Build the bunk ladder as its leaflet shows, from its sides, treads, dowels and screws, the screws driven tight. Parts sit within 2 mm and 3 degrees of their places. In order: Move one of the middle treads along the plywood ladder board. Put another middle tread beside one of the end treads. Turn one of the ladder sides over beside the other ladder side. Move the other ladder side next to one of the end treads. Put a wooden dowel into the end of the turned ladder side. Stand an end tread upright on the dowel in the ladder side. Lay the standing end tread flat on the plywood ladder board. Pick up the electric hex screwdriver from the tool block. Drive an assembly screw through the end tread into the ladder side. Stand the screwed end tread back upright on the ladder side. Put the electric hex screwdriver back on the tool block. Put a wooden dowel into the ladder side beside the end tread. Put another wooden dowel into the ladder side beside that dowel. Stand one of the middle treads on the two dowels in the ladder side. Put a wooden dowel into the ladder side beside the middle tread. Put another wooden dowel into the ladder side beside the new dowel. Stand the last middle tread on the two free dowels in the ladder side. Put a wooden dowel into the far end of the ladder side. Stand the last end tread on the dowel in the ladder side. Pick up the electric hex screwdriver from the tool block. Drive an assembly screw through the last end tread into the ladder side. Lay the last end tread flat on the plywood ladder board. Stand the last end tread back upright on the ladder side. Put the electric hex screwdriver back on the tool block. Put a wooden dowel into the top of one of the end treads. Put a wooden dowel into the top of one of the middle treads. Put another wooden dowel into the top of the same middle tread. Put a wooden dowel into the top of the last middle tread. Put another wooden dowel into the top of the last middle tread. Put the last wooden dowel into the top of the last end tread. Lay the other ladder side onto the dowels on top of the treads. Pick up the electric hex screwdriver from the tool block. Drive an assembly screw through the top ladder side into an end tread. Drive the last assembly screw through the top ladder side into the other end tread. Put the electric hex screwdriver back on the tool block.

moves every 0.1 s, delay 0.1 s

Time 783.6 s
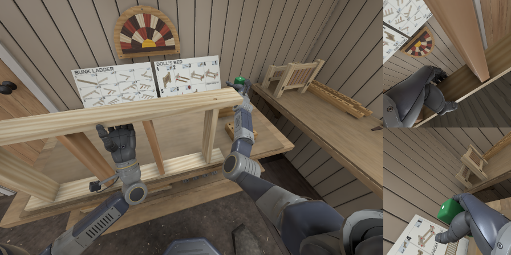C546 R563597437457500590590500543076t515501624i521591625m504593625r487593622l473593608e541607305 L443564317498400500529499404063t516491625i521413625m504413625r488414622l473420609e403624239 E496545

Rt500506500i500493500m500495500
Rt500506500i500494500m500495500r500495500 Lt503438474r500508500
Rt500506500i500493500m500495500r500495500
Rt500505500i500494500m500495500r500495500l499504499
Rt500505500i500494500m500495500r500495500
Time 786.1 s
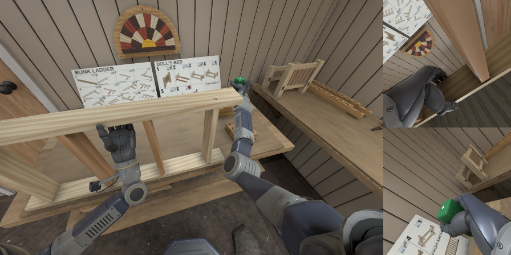C546 R563597437457500590590500543016t515526625i521559626m504555626r488556622l472596606e541607305 L443564317498400500529499404063t515491624i521413625m504413625r488413622l473420609e403624239 E496545

Rt500501500i500498500m500499500l500494503
Rt502525493i499486496m500495497r500496498l500491503
Rt505546478i499475489m500490493r501493497l501491503
Rt509555464i498469482m501486491r502490495l501494502
Rt508549468i499469482l501496501
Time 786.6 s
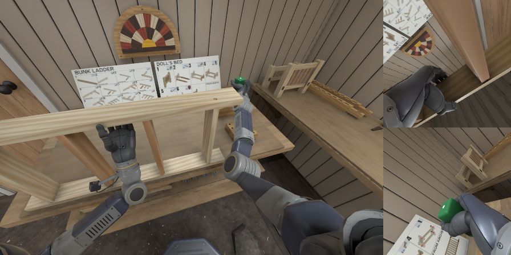C546 R563597437457500590590500543000t516536621i520555623m504545620r487553621l472588609e541607305 L443564317498400500529499404063t515491624i521413625m504413625r488413622l473420609e403624239 E496545

Rt506544473m501495498r502490495
Rt505541475i499474486m501498499l501497501
Ri499475487m501498499r501492496
Rt504544472m500497498r500494497
R499496499i499475488m500497499l501498500
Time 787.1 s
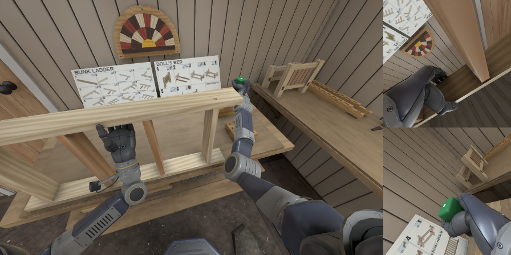C546 R563597437456501590590499544000t518536621i520553622m505544619r488550619l472588610e542608304 L443564317498400500529499404063t515491624i521413625m504413625r488413622l473420609e403624239 E496545

R499492498
R500485498
R501477498t504544473i499474486r501496499l502501500
R501471499
R500467499
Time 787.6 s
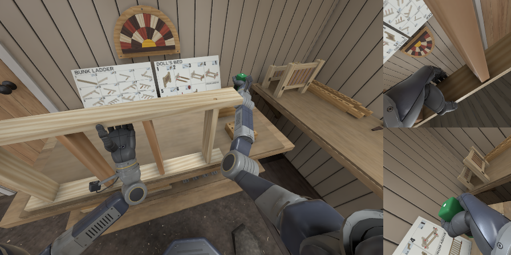C546 R562589436456500590590500544000t518536621i520553622m504544620r488550620l472588610e538605306 L443564317498400500529499404063t515491624i521413625m504413625r488413622l473420609e403624239 E496545

R501466498
R501467498t503543473i499476488r501494498l502500500
R502475499
R501483499e498492505
R501492498t502542475
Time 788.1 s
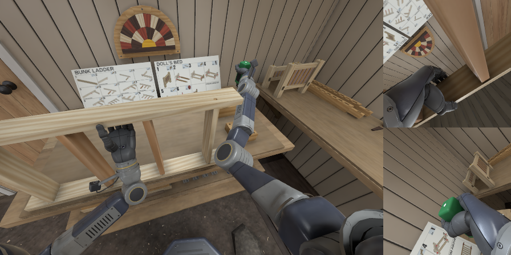C546 R563575437456500590590500544000t518537620i520553622m504544620r488551620l472589609e534597309 L443564317498400500529499404063t515491624i521413625m504413625r488413622l473420609e403624239 E496545

hold
hold
Rm501497498l503500500
hold
Rt495521494i500486493m501497493r501492493l499502499
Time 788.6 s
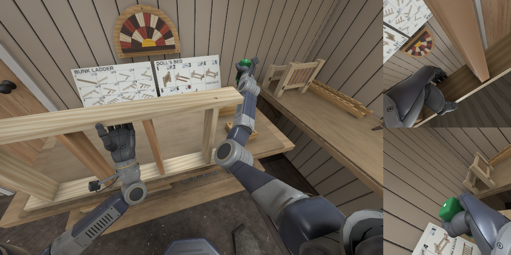C546 R563574436457500590590500543000t517536620i520553622m505544619r488551620l473590609e534597309 L443563317498400500529499404063t515491624i521413625m504413625r488413622l473420609e403624239 E496545

Rt493514500i500484490m501489488r502486490l497497501
Rt494515499i499485491m500482482r502487491
Rt497520497i498489494m499484482r501491495l500499500
Ri501489494m497485481r501494497
Rt498521496i501489493m496485481l500503499
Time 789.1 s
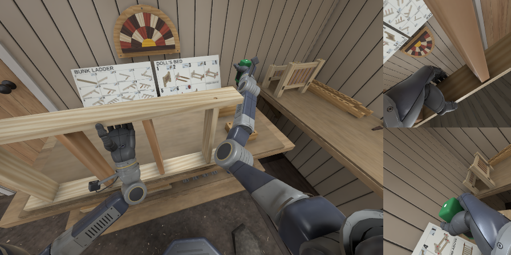C546 R563574436457500590590500543000t514529625i518550618m505537609r487545615l469584611e534597309 L443563317498400500529499404063t515491624i521413625m504413625r488413622l473420609e403624239 E496545

Rt498521497m496486481r502495498l500501500
Rm497486481l499501500
hold
hold
R501500494500501498500i496488493l499499500
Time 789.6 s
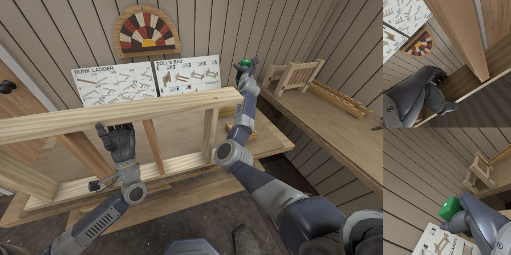C546 R563574436457500590590500543003t514526627i523550617m504538606r488547616l469586610e534597309 L443563317498400500529499404063t515491624i521413625m504413625r488413622l473420609e403624239 E496545

R502501488501501497500i496488492l498498500
R502504478502500497500i496488491
R501505467503499496500l498499500
R497506459504496497500i496488492
R494504455504494498500i496489492l499499500
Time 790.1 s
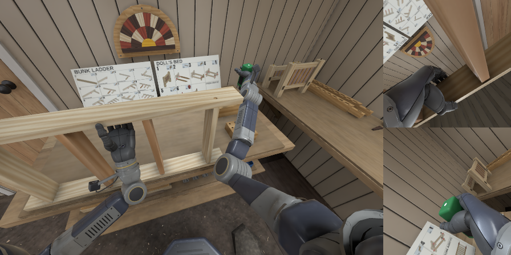C546 R563577423456498590589493544002t514527627i522548614m504538606r488547617l467584610e535612299 L443563317498400500529499404063t515491624i521413625m504413625r488413622l473420609e403624239 E496545

R492503454503493499500
R488501454501492499500
R486500458498492499500
R485498463497492500500
R488498474497494501500
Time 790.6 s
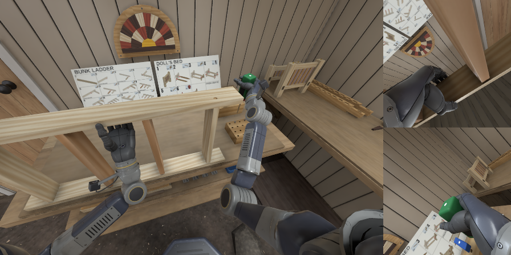C546 R555578399443499582582493556002t514527627i523548613m504538606r488547617l466584610e539627284 L443563318498400500529499404063t515491624i521413625m504413625r488413622l473420609e403624239 E496545

R492498484497496500500
R496499492498498500500
hold
hold
hold
R501505500498500499500
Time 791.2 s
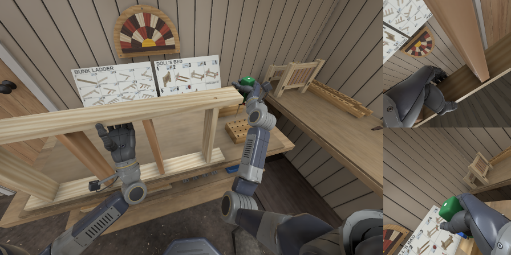C546 R554578396441500581581494558002t514527627i523548613m504538606r488547617l466584610e539628281 L443563318498400500529499404063t515491624i521413625m504413625r488413622l473420609e403624239 E496545

R500512500497500498500
R500513499497500498500
R500508499
R501505499
R501503499
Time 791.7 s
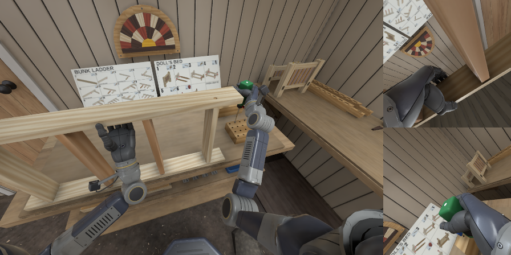C546 R553584397441504581581494559002t514527627i523548613m504538606r488547617l466584610e539629280 L443563318498400500529499404063t515491624i521413625m504413625r488413622l473420609e403624239 E496545

R501502499
R500502498
R500502498
R500502499
R501503500
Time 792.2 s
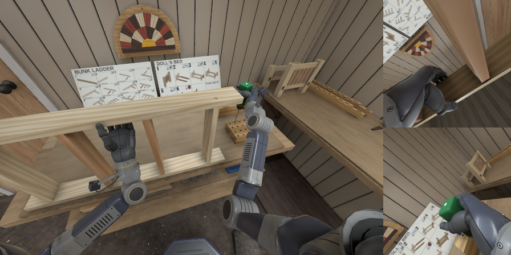C546 R553585397442504581581494559002t514527627i523548613m504538606r488547617l466584610e540630279 L443563318498400500529499404063t515491624i521413625m504413625r488413622l473420609e403624239 E496545

R501504500
hold
hold
Lt505438474m500521497
hold
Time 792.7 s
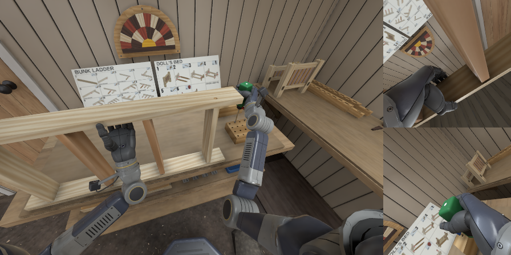C546 R554585397442505581581494559002t514527627i523548613m504538606r488547617l466584610e540630279 L443563318498400500529499404063t515491624i521413625m504413625r488413622l473420609e403624240 E496545

hold
hold
hold
hold
R500505500
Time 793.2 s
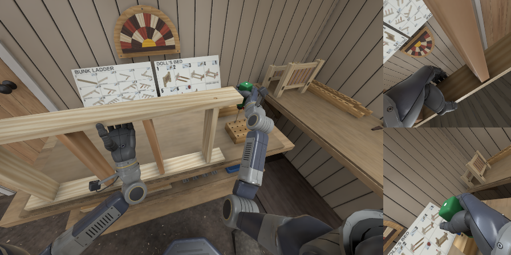C546 R554585397442505581581494559002t514527627i523548613m504538606r488547617l466584610e540629279 L443563318498400500529499404063t515491624i521413625m504413626r488413622l473420609e403624240 E496545

hold
hold
hold
hold
hold
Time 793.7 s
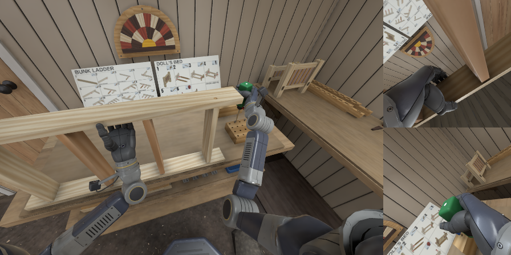C546 R554585397442505581581494559002t514527627i523548613m504538606r488547617l466584610e540629280 L443563318498400500529499404063t515491624i521413625m504413626r488413622l473420609e403624240 E496545

R499503501
R498501501
R498498500
R499496500
R500495499
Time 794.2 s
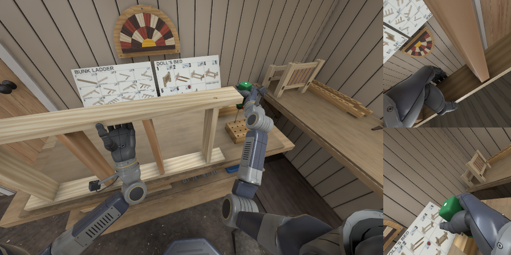C546 R553585397442506581581495559002t514527627i523548613m504538606r488547617l466584610e539629280 L443563318498400500529499404063t515491624i521413625m504413626r488413622l473420609e403624239 E496545

hold
hold
hold
hold
R501496498
R502494497
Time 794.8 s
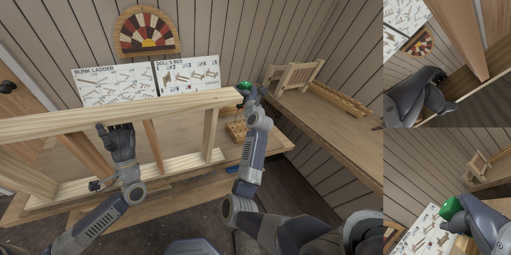C546 R553584397441504581581495559002t514527627i523548613m504538606r488547617l466584610e539629280 L443563318498400500529499404063t515491624i521413625m504413626r488413622l473420609e403624239 E496545

R502497497
R502502498500500500500
R501504499
R501503499
R500502499
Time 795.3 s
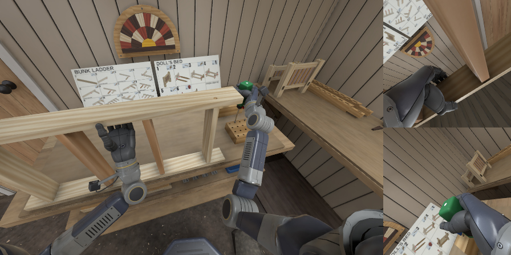C546 R553584396441504581581495559002t514527627i523548613m504538606r488547617l466584610e539629279 L443563318498400500529499404063t515491624i521413625m504413626r488413622l473420609e403624239 E496545

R501502499
R500502498
R501504499
hold
R501505500
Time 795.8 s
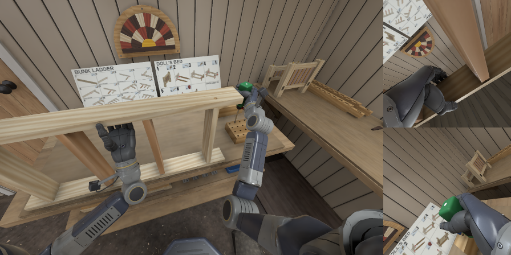C546 R553585396442504581581494559002t514527627i523548613m504538606r488547617l466584610e540630279 L443563318498400500529499404063t515491624i521413625m504413626r488413622l473420609e403624240 E496545

hold
hold
hold
hold
hold
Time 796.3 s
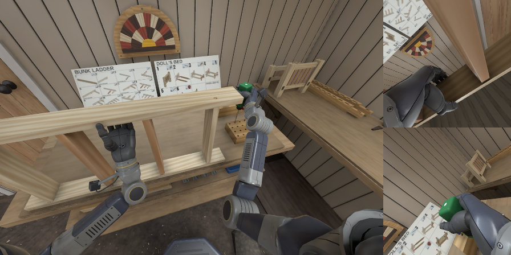C546 R553585397441504581581494559002t514527627i523548613m504538606r488547617l466584610e540630279 L443563318498400500529499404063t515491624i521413625m504413626r488413622l473420609e403624239 E496545

hold
hold
hold
hold
hold
